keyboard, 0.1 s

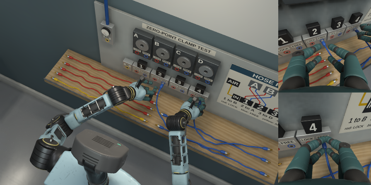R 308 1416 829, 57 43 70, 78 -1 -63, 0, tips 19 -2 131, 19 6 133, -19 11 133, -19 -6 132. L 83 1383 884, 67 53 52, 62 0 -79, 16, tips 19 17 131, 19 -16 131, -19 -16 131, -19 17 131. Base. Camera 1559, 2 85 53, 100 -2 0

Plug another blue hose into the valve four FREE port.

R> a2 s5
